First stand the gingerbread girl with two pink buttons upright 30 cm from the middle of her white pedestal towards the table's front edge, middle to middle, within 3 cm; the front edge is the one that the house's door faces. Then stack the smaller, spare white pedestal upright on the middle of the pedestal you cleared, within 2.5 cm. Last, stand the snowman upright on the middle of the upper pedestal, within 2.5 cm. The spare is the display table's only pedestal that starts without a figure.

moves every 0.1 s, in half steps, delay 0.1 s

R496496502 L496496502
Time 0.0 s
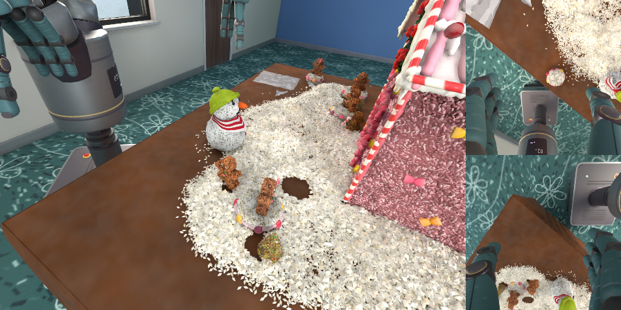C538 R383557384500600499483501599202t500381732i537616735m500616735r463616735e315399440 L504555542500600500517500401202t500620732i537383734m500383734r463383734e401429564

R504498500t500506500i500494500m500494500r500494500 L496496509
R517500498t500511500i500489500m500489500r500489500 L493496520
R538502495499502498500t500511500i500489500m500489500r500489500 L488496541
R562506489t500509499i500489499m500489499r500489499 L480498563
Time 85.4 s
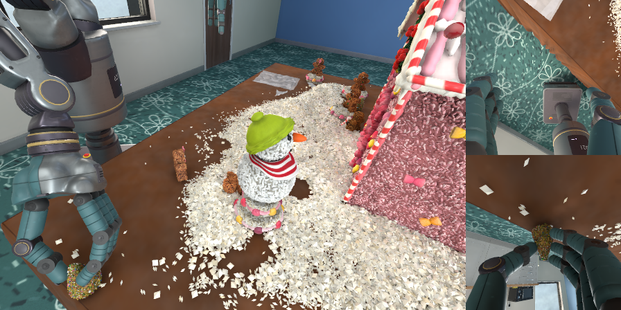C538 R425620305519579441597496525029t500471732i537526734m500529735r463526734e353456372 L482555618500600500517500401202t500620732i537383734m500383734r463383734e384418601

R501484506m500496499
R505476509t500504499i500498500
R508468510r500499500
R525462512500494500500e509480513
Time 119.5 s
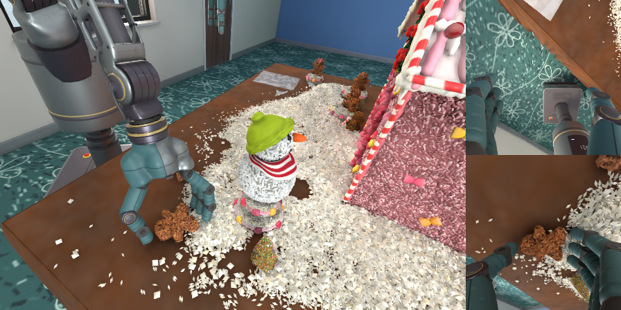C538 R468627339517596479581498558122t500423732i537574735m500574735r463574734e404451401 L482555618500600500516500401202t500620732i537383734m500383734r463383734e383417601

hold
hold
hold
hold
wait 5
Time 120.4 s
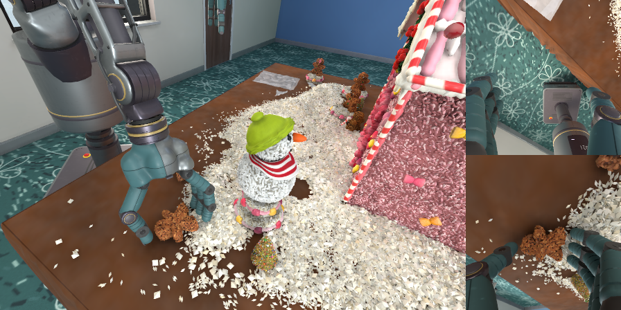C538 R468627339517596479581498558122t500423732i537574735m500574735r463574734e404451401 L482555618500600500516500401202t500620732i537383734m500383734r463383734e383417601

hold
R495492503
R495480503
R497460504i500501500
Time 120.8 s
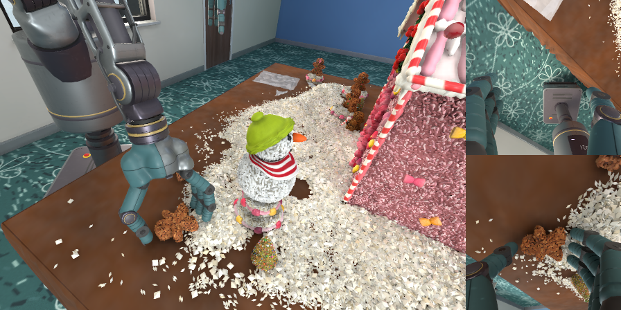C538 R467627339517596478581499558122t500423732i537573735m500574735r463574734e404450402 L482555618500600500516500401202t500620732i537383734m500383734r463383734e383417601

R499444503498498501500i500501500e496472523
R498446501500492500500e487474509
R497462504500484500500e477484492
R495478498500476500500
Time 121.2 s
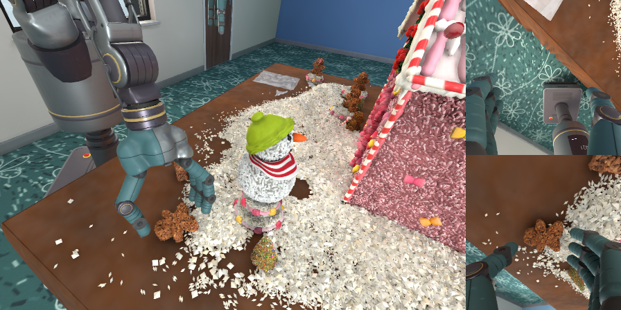C538 R468617339518596478579500562122t500423732i537573735m500574735r463574734e400444404 L482555618500600500517500401202t500620732i537383734m500383734r463383734e383417601

R496488500502468499500t500503500i500497500m500497500r500497500
R495488498501464497500t500505500i500495500m500495500r500495500
R493488499501462497500r500495500
R493490499500462496500t500504500i500496500m500496500r500496500
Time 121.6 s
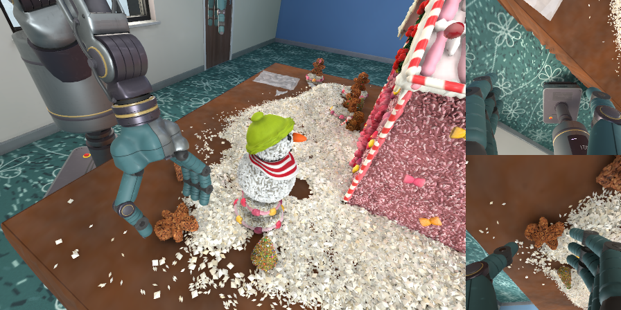C538 R467615339522596482562500579116t500426732i537570735m500571735r463571734e391443397 L482555618499600500517500401202t500620732i537383734m500383734r463383734e384417601

R491490496502464495500i500499500m500499500r500499500
R491492496503464496500i500499500m500498500r500499500
R491494496503464496500t500502500i500499500r500499500
R491496496502464495500t500505500i500497500m500497500r500497500
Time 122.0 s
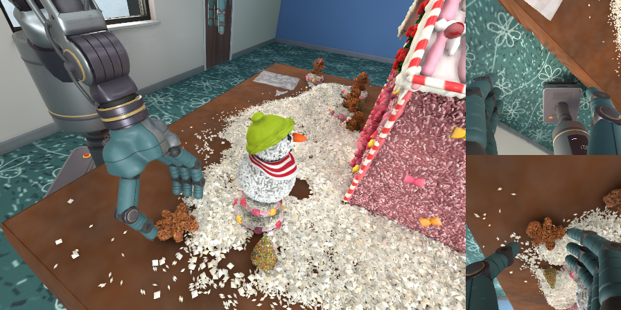C538 R466613339528596489538500593112t500428732i537569735m500569735r463569734e379446388 L482555618499600500516500401202t500620732i537383734m500383734r463383734e384418601

R489496497502464495500t500501500i500499500m500499500r500499500
R491496496502464495500
R491498496503464496500i500501500m500501500
R489498497503464496500
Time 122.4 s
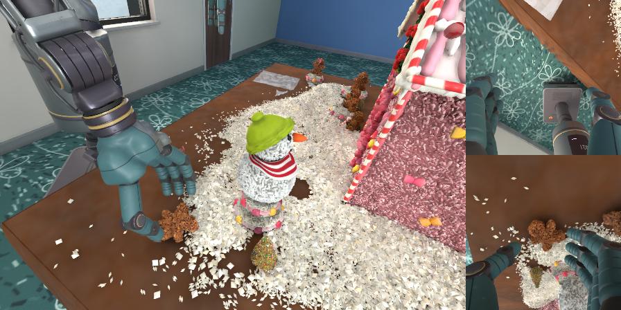C538 R465613338531595497511499599108t500431732i537567735m500567735r463567734e369451380 L482555618499600500516500401202t500620732i537383734m500383734r463383734e384418601

R491498496502464495500
R489498497502464495500
R490496494500464496500
R491498496500464496500
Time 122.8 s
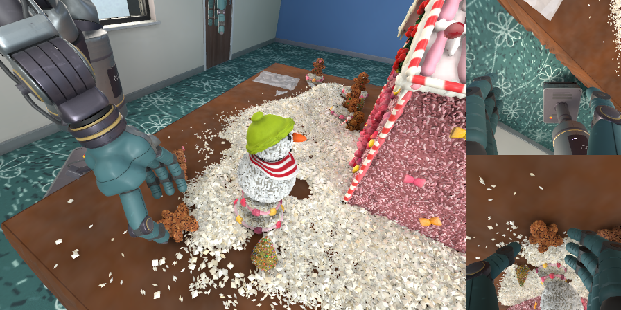C538 R463613337532594506484499599109t500430732i537568735m500568735r463567734e361457373 L482555618499600500516500401202t500620732i537383734m500383734r463383734e384418601

R494498497503464496500
R491498496503466496500
R491498496500466496500
R489498497500470496500e483544477
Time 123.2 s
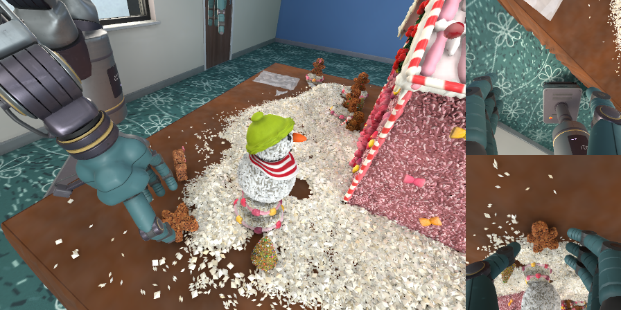C538 R461613336531594515458499591109t500430732i537568735m500568735r463567734e357465368 L482555618500600500516500401202t500620732i537383734m500383734r463383734e384418601

R490498499501476497500e480546477
R494496497499486498500e487532484
hold
R498496501
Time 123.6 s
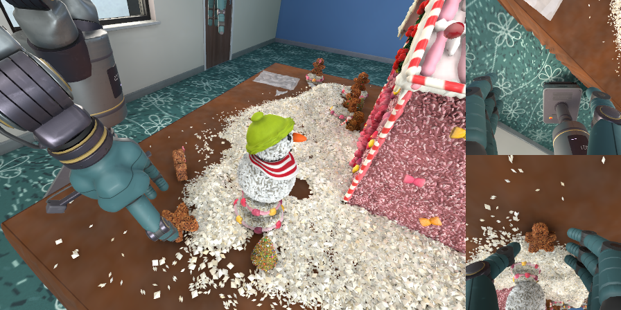C538 R460613335530593520444500583109t500430732i537568735m500568735r463567734e353470365 L482554618500600500517500401202t500620732i537383734m500383734r463383734e384418601

hold
hold
hold
hold
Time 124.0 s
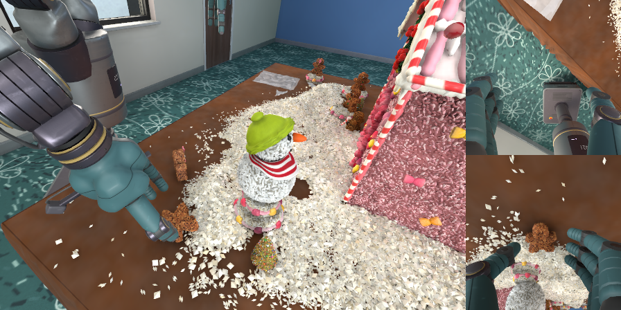C538 R460613335530593519445500583109t500430732i537568735m500568735r463567734e353470365 L482555618500600500516500401202t500620732i537383734m500383734r463383734e384418601

hold
hold
hold
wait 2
R504506503501500502500t500501500i500499500m500499500r500499500e507524492
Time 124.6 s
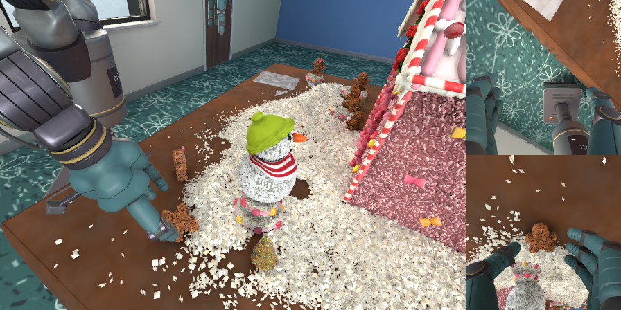C538 R460613335530593519445500583109t500430732i537568735m500568735r463567734e353470365 L482555618500600500516500401202t500620732i537383734m500383734r463383734e384418601

R511520503499500503500e509538488
R517538507497500504500
R516548509496500505500
R515542510
